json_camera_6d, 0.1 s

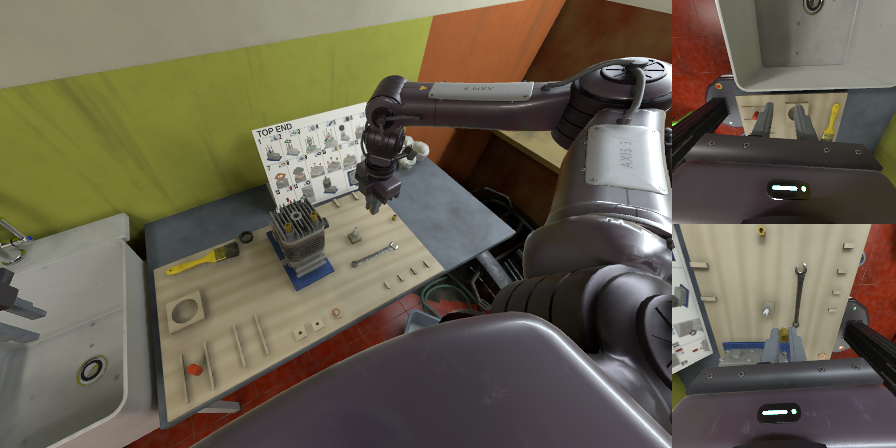R 97 -45 674, 0 61 79, 57 65 -50, 12. L -518 171 427, 0 61 79, -36 -74 57, 30. Base. Head -28 52. Camera 1497, 0 -61 -79
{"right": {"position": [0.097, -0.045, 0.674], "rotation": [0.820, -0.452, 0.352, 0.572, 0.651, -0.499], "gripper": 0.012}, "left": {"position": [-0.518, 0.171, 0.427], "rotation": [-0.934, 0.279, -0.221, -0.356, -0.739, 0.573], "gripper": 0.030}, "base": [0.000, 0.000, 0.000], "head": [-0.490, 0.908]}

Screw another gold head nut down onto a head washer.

{"right": {"position": [0.054, -0.067, 0.642], "rotation": [0.726, -0.542, 0.422, 0.687, 0.577, -0.442], "gripper": 0.000}, "left": {"position": [-0.518, 0.171, 0.427], "rotation": [-0.934, 0.280, -0.220, -0.356, -0.739, 0.572], "gripper": 0.030}, "base": [0.000, 0.000, 0.000], "head": [-0.489, 0.908]}
